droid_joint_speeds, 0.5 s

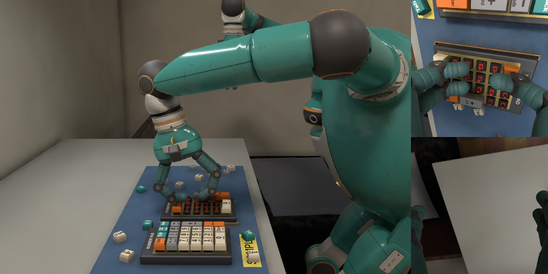R joints 125 69 -67 119 116 -98 -9, 392 -133 221, 0 0 -100, 0 100 0, 126, tips 0 -75 146, 12 74 147, -12 74 147. L joints 100 93 -83 96 -72 91 31, 436 419 56, -26 -2 -96, 96 10 -26, 21, tips 0 20 129, 12 -18 131, -12 -18 131. Torso joints 403. Camera 337 1071 349, 11 -96 -25, -99 -12 -1

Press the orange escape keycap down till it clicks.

[0.00, -0.01, 0.00, -0.01, 0.00, 0.00, 0.00, 0.00, 0.000, 0.000, 0.000, 0.000, 0.000, 0.000, 0.000, 0.000, 0.000, 0.01, -0.12, -0.14, -0.15, 0.06, 0.03, -0.08, 0.84, 0.000, 0.000, 0.000, 0.000, 0.000, 0.000, 0.000, 0.000, 0.000, -0.001]
